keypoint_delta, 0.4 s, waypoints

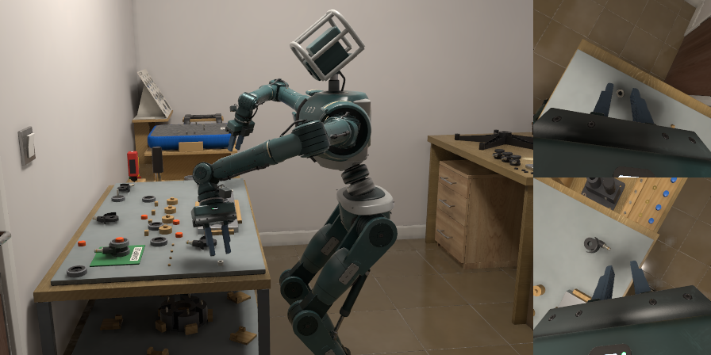R -137 411 2187, -30 91 29, 70 0 72, 30. L -130 528 1352, 18 87 -46, -93 0 -36, 31. Base. Camera 585, 0 24 97, 100 2 0

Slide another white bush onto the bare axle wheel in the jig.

R500500500 L501524501499500500499500499 B500500500
